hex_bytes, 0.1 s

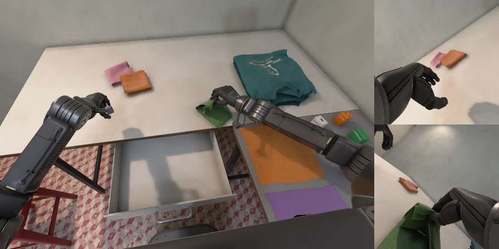R 109 508 490, -45 75 48, -51 -66 55, 1, tips 14 31 105, 18 45 106, 6 45 107, -10 38 102, -23 40 92. L -290 481 408, 8 97 24, 28 21 -94, 39, tips 13 -13 104, 18 -65 105, 3 -65 105, -10 -66 102, -23 -68 92. Base. Head -9 54. Camera 1393, 0 81 58, 100 0 0

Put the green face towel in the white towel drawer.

8017957F785D80D80DFFF80080080080080080080080080080080080080080080080080080080080080082D800800800800800800800800800800800800800800800800800800800800
